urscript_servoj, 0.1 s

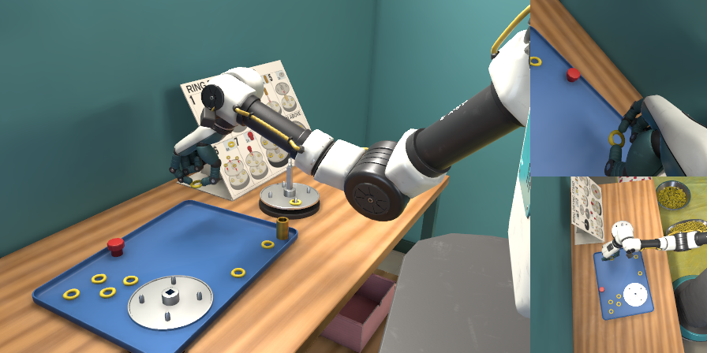R joints 37 21 79 23 -82 -7, 599 -367 110, -6 -1 -100, 100 5 -6, 10, tips 18 29 107, 18 64 108, 6 44 65, -10 42 57, -22 41 52. Torso joints 356. Base. Camera 137 380 502, 36 -85 -39, -92 -39 0
servoj([0.6421, 0.3714, 1.3869, 0.4072, -1.4263, -0.1161])
rq_move(228)
set_thumb([0.018, 0.029, 0.107])
set_index([0.018, 0.064, 0.108])
set_middle([0.006, 0.044, 0.065])
set_ring([-0.010, 0.042, 0.057])
set_little([-0.022, 0.041, 0.052])
set_torso([0.356])
set_base([0.000, 0.000, 0.0000])

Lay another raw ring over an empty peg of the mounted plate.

servoj([0.6234, 0.5213, 1.3619, 0.5778, -1.4054, -0.1709])
rq_move(255)
set_thumb([0.018, 0.032, 0.105])
set_index([0.018, 0.060, 0.106])
set_ring([-0.011, 0.042, 0.057])
set_little([-0.021, 0.041, 0.053])
set_base([0.000, 0.000, -0.0002])
